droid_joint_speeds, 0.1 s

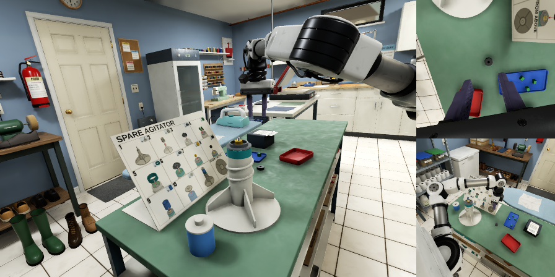R joints -73 111 79 105 68 94 -149, 685 136 254, 1 0 -100, 91 42 1, 40. Torso joints 681. Base. Camera 155 719 403, 80 -53 -29, -57 -81 -9

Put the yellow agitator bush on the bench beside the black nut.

[-0.60, -0.07, -0.18, 0.05, 0.01, 0.13, 0.61, 0.68, 0.000, 0.000, 0.000, 0.00]
